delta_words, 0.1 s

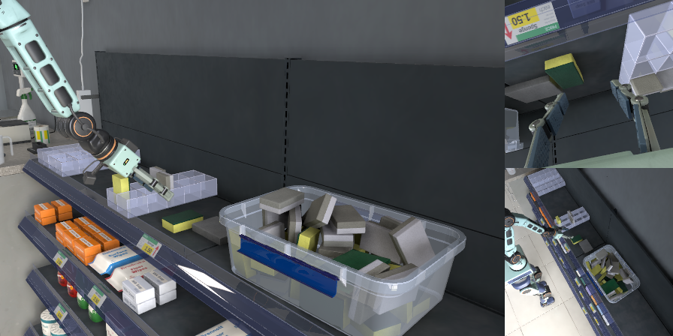R -252 376 1116, 51 70 49, -67 -3 74, 80. Camera 480, 0 27 96, 100 -1 0

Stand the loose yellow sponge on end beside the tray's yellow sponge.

R right 21 down 11 near 33 tipnear 1 tipright 1
